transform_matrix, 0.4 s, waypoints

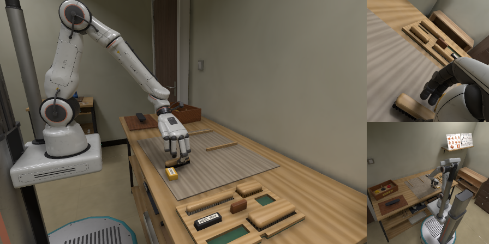R 494 -186 53, 0 0 -100, 14 -99 0, 39, tips 21 36 177, 33 96 178, 9 96 178, -14 57 94, -30 56 84. Base. Camera 206 -870 440, 40 87 -29, 91 -41 1
matrix: 0.990 0.141 0.002 0.494 0.141 -0.990 -0.001 -0.186 0.002 0.001 -1.000 0.053; gripper: 0.039; thumb: 0.021 0.036 0.177; index: 0.033 0.096 0.178; middle: 0.009 0.096 0.178; ring: -0.014 0.057 0.094; little: -0.030 0.056 0.084
base: 0.000 0.000 0.000

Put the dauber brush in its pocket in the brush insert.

matrix: 0.990 0.144 0.005 0.494 0.144 -0.990 -0.003 -0.185 0.005 0.004 -1.000 0.038; little: -0.031 0.055 0.085
